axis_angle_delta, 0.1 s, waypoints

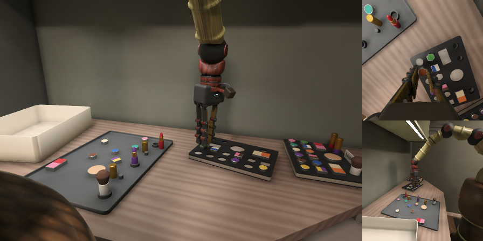R 722 -31 78, 0 1 -100, 86 -50 -1, 24. Base. Camera 80 -189 350, 89 34 -31, 37 -93 2

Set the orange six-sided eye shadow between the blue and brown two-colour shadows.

position: 2.2 -4.5 -0.5; rotation: -0.04 -0.02 1.00 14.0; gripper: 1.7
base: 0.0 0.0 0.0
